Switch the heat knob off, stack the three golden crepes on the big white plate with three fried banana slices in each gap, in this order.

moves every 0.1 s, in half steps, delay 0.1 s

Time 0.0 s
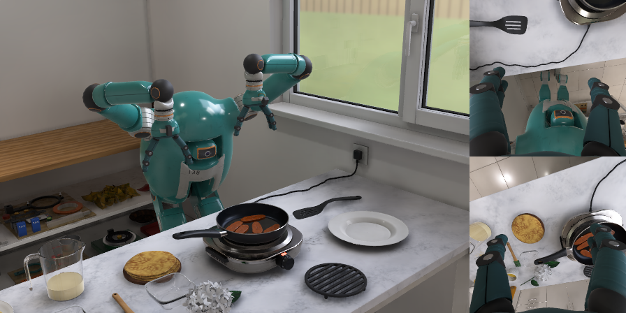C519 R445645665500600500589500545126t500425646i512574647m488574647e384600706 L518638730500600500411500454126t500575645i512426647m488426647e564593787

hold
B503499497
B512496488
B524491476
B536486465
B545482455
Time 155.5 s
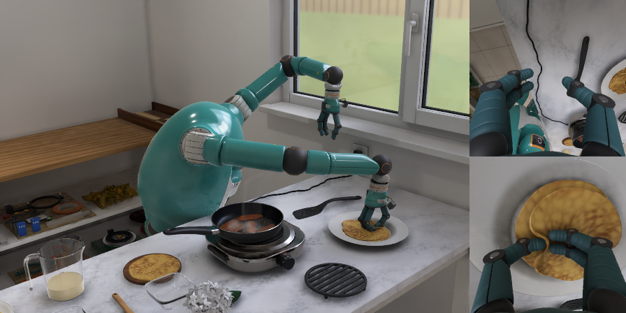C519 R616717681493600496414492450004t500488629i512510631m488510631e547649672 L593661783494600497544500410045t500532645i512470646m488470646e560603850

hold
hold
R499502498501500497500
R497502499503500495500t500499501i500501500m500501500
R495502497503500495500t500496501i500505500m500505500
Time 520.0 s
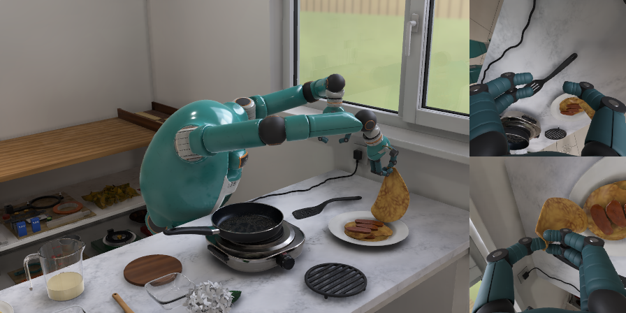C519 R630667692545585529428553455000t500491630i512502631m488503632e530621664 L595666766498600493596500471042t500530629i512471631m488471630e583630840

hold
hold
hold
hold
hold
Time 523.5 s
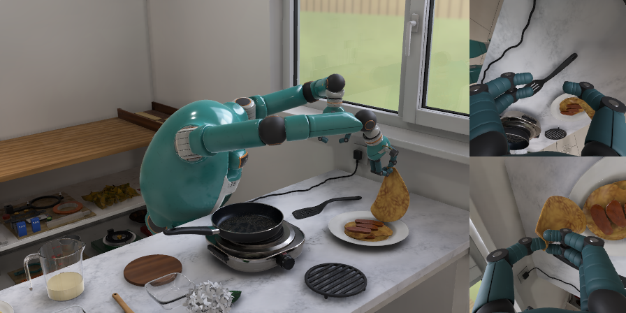C519 R630667692545585529429553455000t500491630i512502631m488503632e530621664 L595666766498600493596500471042t500530629i512471631m488471630e583630840

hold
hold
hold
hold
hold
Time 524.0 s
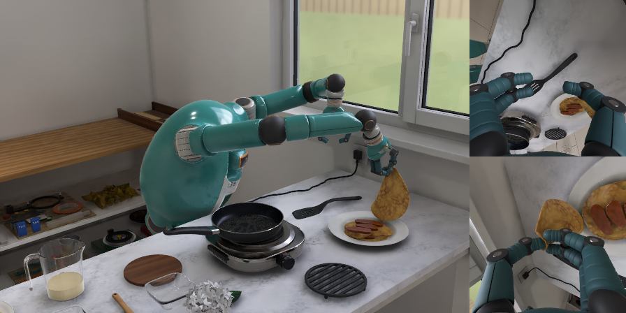C519 R630667692545585529429553455000t500491630i512502631m488503632e530621664 L595666766498600493596500471042t500530629i512471631m488471630e583630840

hold
hold
hold
hold
hold
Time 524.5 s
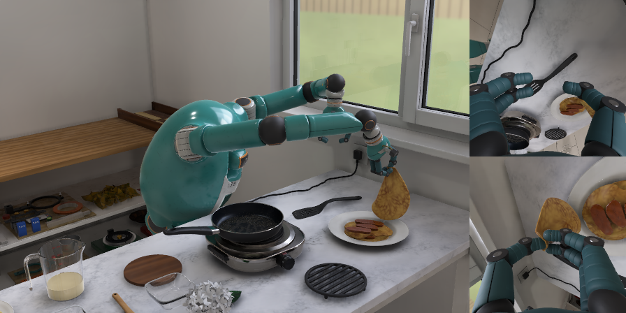C519 R630667692545585529429553455000t500491630i512502631m488503632e530621664 L595666766498600493596500471042t500530629i512471631m488471630e583630840

hold
hold
hold
hold
hold
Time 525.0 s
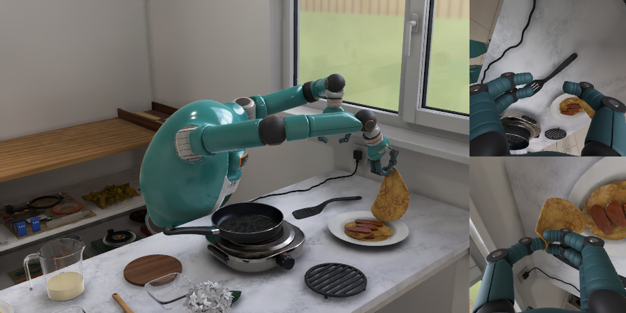C519 R630667692545585529429553455000t500491630i512502631m488503632e530621664 L595666766498600493596500471042t500530629i512471631m488471630e583630840

hold
hold
hold
hold
hold
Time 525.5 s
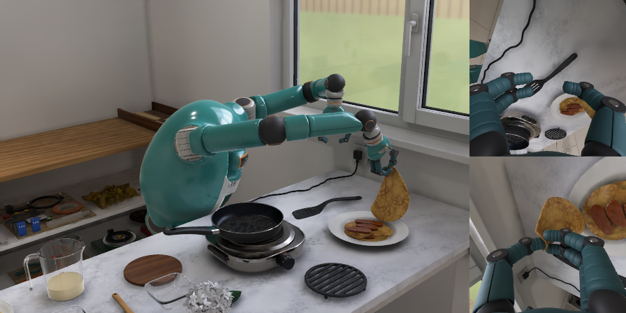C519 R630667692545585529429553455000t500491630i512502631m488503632e530621664 L595666766498600493596500471042t500530629i512471631m488471630e583630840

hold
hold
hold
hold
hold
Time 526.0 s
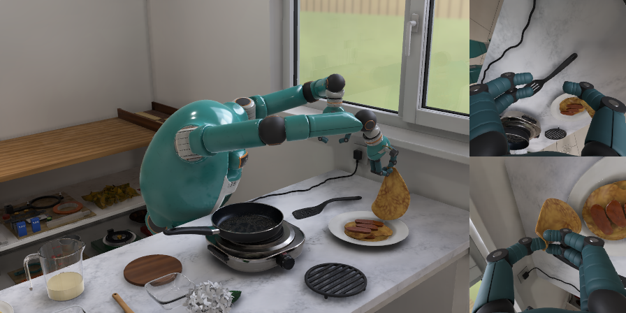C519 R630667692545585529429553455000t500491630i512502631m488503632e530621664 L595666766498600493596500471042t500530629i512471631m488471630e583630840

hold
hold
R495518497
R490536495501500497500
R487544492
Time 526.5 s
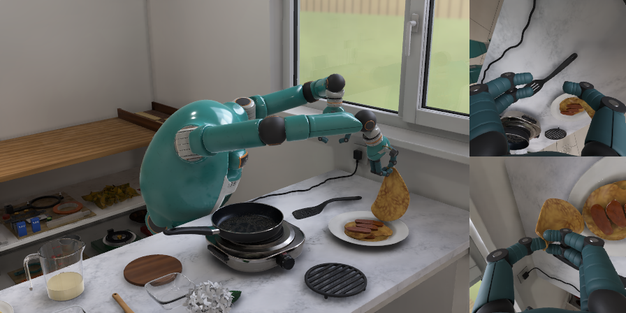C519 R629668692545585529429553455000t500491630i512502631m488503632e529621663 L595666766498600493596500471042t500530629i512471631m488471630e583630840

R486540490
R481540487e486506477
R474538483499498503500
R465536478497500505500
R460538475497500505500
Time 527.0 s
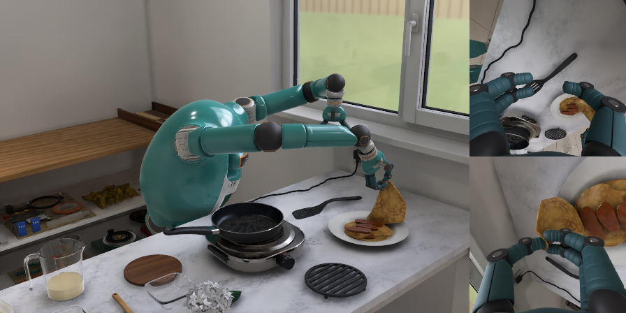C519 R625679689545584529429554454000t500491630i512502631m488503632e525624656 L595665766498600493596500471042t500530629i512471631m488471630e582630840

R460536473496500506500
R460538475494500508500
R460538475495500510500
R460540475497500509500
R460538475494500508500
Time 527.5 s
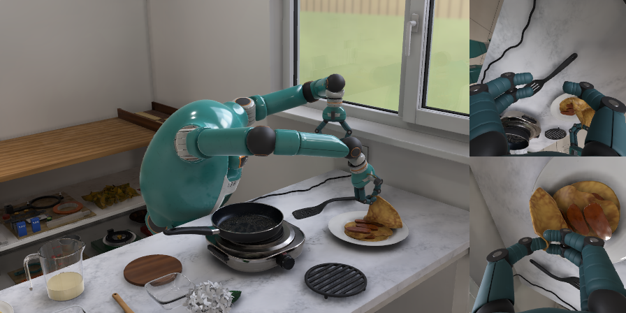C519 R613691681539589525425546452000t500491630i512502631m488503632e518625648 L595666766498600493596500471042t500530629i512471631m488471630e582630840

R463538476494500508500
R465534478495500510500
R466534480495500510500
R470530480494500508500
R473528481494500508500
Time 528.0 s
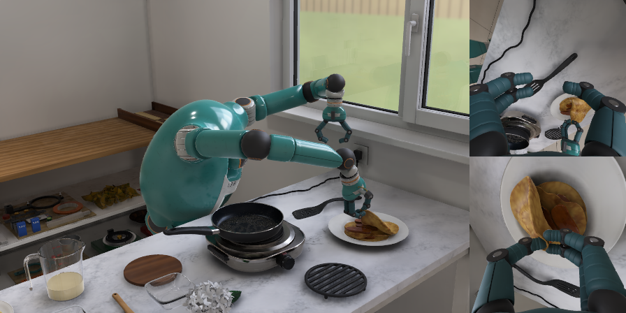C519 R603701675532593520422538450000t500491630i512502631m488503632e515626644 L595666766498600493596500471042t500530629i512471631m488471630e582630840

R474524483496500508500
R474524485496500508500
R476520485496500508500e495494497
R479516488496500506500
R489508493497500503500
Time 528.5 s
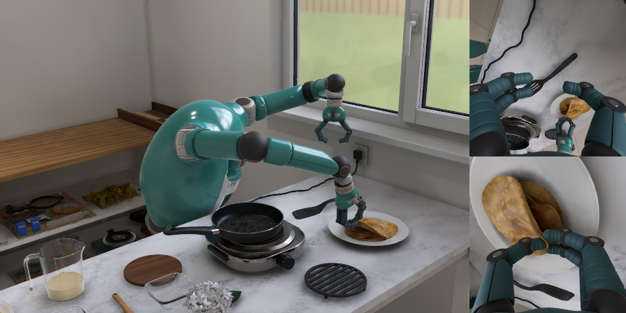C519 R596707670526595517420530449000t500491630i512502631m488503632e513626643 L595666766498600494596500471042t500530629i512471631m488471630e583630840

hold
R500500500
hold
hold
hold
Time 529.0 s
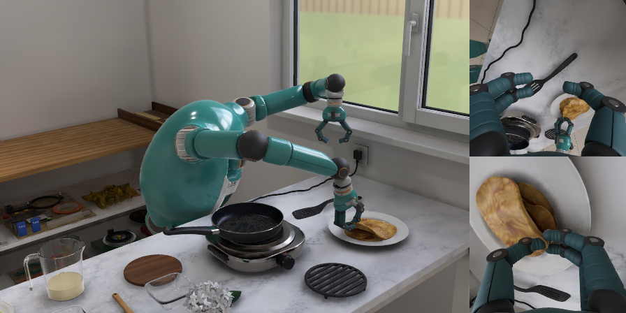C519 R595708670525596516419529449000t500491630i512502631m488503632e513626643 L595666766498600493596500471042t500530629i512471631m488471630e583630840

hold
hold
hold
hold
hold
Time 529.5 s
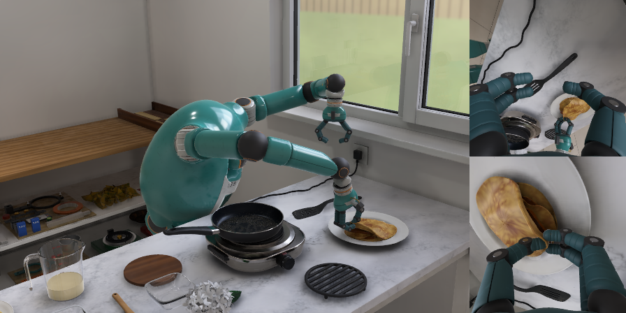C519 R595708670525596516419529449000t500491630i512502631m488503632e513626643 L595666766498600493596500471042t500530629i512471631m488471630e583630840

hold
hold
hold
hold
hold
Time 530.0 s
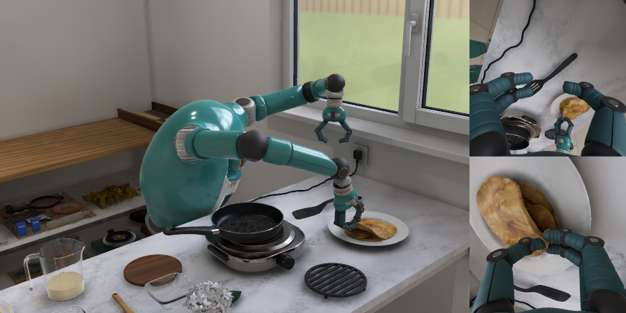C519 R595708670525596516419529449000t500491630i512502631m488503632e513626643 L595666766498600493596500471042t500530629i512471631m488471630e583630840

hold
hold
hold
hold
hold
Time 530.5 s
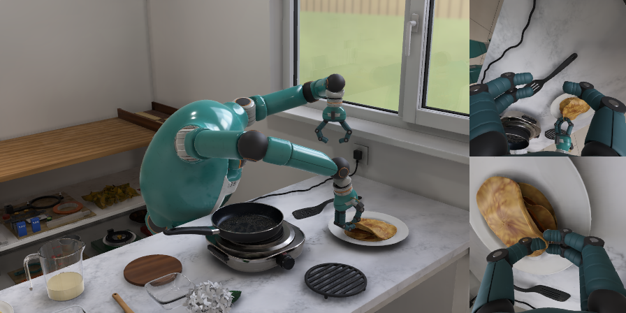C519 R595708670525596516419529449000t500491630i512502631m488503632e513626643 L595666766498600493596500471042t500530629i512471631m488471630e583630840

hold
hold
hold
hold
hold
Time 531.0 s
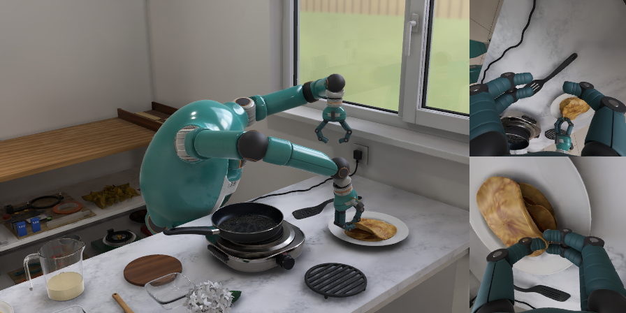C519 R595708670525596516419529449000t500491630i512502631m488503632e513626643 L595666766498600493596500471042t500530629i512471631m488471630e583630840

hold
hold
hold
hold
hold
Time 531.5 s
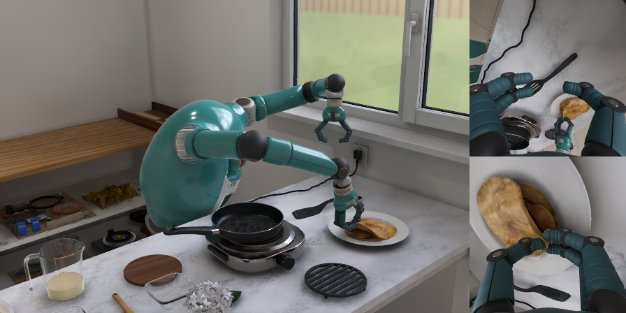C519 R595708670525596516419529449000t500491630i512502631m488503632e513626643 L595666766498600493596500471042t500530629i512471631m488471630e583630840

hold
hold
hold
hold
hold
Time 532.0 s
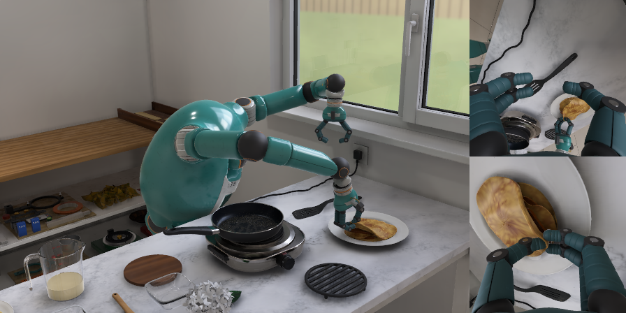C519 R595708670525596516419529449000t500491630i512502631m488503632e513626643 L595666766498600493596500471042t500530629i512471631m488471630e583630840

hold
hold
hold
R490500508500512500500
R482500516500524500500
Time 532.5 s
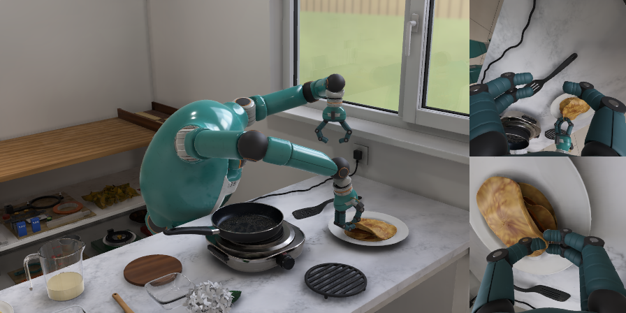C519 R595708670525596515419529450000t500491630i512502631m488503632e513625643 L595666766498600493596500471042t500530629i512471631m488471630e583630840

R478498518500528500500
R477498514499526503500
R478500511499524503500
R480502511499522503500
R485502507501514502500
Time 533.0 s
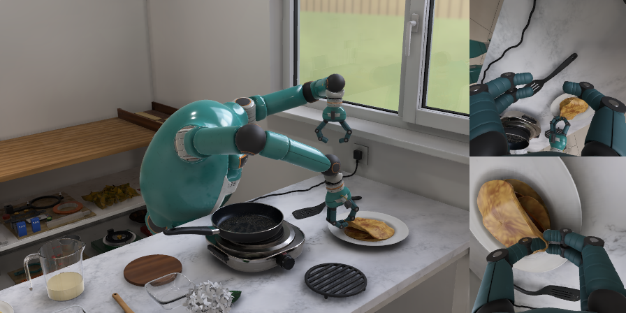C519 R590708674527596508409528470000t500491630i512502631m488503631e511620643 L595666766498600493596500471042t500530629i512471631m488471630e583630840

hold
R499500498
hold
hold
hold
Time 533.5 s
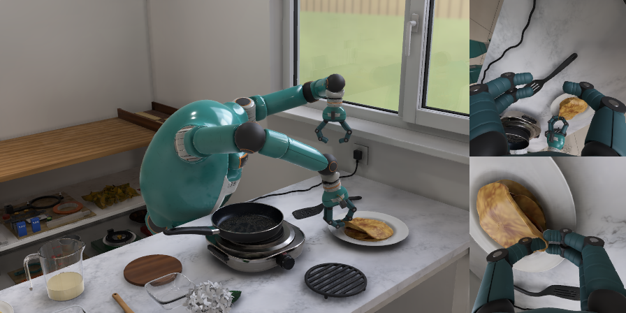C519 R588708674527596508408528474000t500491630i512502631m488503631e511619643 L595666766498600493596500471042t500530629i512471631m488471630e583630840

hold
hold
hold
hold
hold
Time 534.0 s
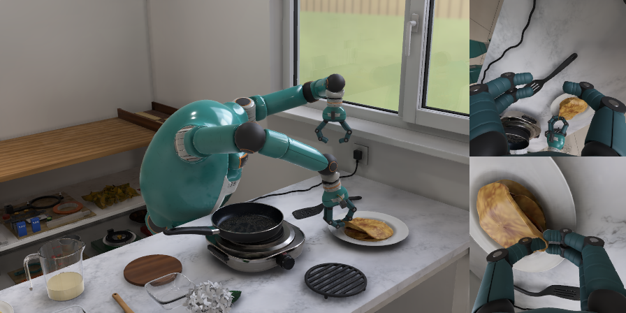C519 R588708674527596508408528474000t500491630i512502631m488503631e511620643 L595666766498600493596500471042t500530629i512471631m488471630e583630840

hold
hold
hold
hold
hold
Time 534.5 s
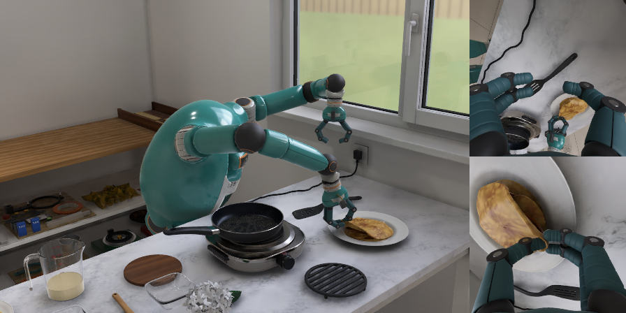C519 R588708674527596508408528474000t500491630i512502631m488503631e511620643 L595666766498600493596500471042t500530629i512471631m488471630e583630840

hold
hold
hold
hold
hold
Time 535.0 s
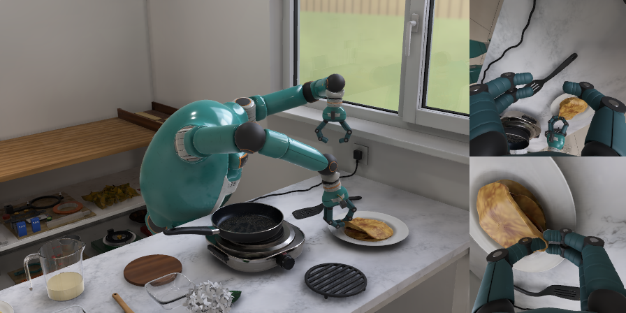C519 R588708674527596508408528474000t500491630i512502631m488503631e511620643 L595666766498600493596500471042t500530629i512471631m488471630e583630840

hold
hold
hold
hold
hold
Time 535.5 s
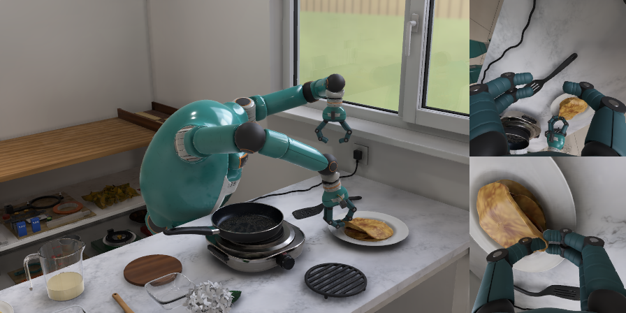C519 R588708674527596508408528474000t500491630i512502631m488503631e511620643 L595666766498600493596500471042t500530629i512471631m488471630e583630840

hold
hold
hold
hold
hold
